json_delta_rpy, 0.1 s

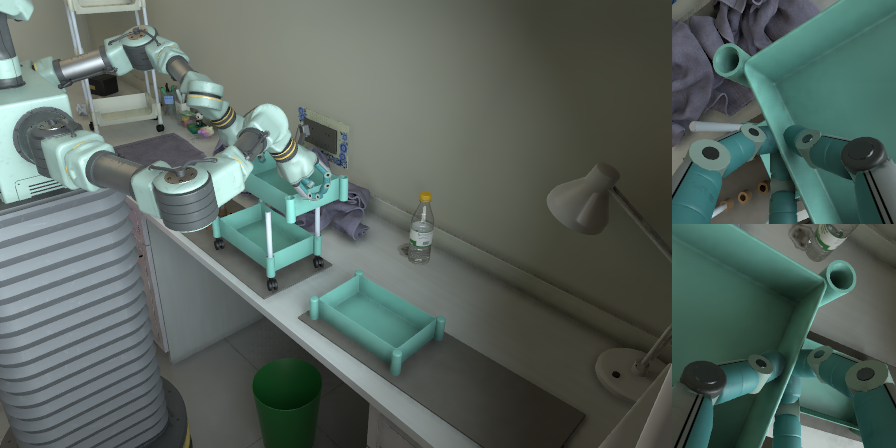R 521 -446 1094, 59 -1 -81, -1 -100 0, 0, tips 0 -7 145, 8 6 145, -5 6 146. L 523 -198 1092, 58 -1 -81, -1 -100 0, 0, tips 0 8 146, 6 -5 146, -6 -5 146. Base. Camera -224 -1360 1699, 57 65 -51, 76 -65 2

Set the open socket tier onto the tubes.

{"right": {"position": {"x": -0.3, "y": 0.3, "z": 0.3}, "grip": 0.03}, "left": {"position": {"x": -0.4, "y": 0.3, "z": 0.2}, "grip": 0.05}, "base": {"forward": -1.1, "left": 8.0, "turn_left": 0.2}}
